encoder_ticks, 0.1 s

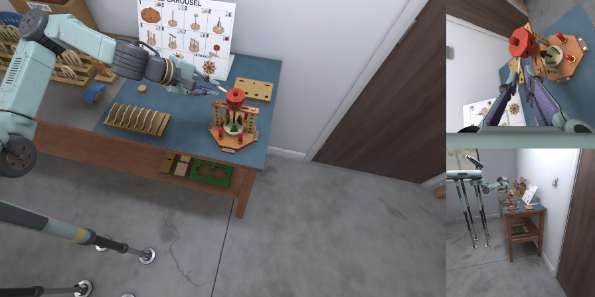R joints -8 109 72 117 111 73 2, 569 -477 1056, 49 -61 -63, -64 23 -73, 14. Torso joints 609. Base. Camera 89 -627 1541, 50 12 -86, 24 -97 0
1962,3286,2867,3380,3313,2883,2072,14,609,0,0,2048

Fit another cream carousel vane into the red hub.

2032,3286,2868,3377,3356,3014,1954,14,608,0,0,2048
